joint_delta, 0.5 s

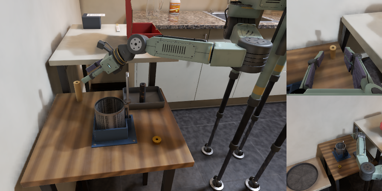R joints -81 90 91 98 -72 -36 157, 870 267 126, 82 -6 -57, -6 -100 2, 60. Torso joints 617. Base. Camera 627 925 479, 3 -83 -55, -100 -6 3

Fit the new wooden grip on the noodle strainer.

R562456527413530533523486 B500500500
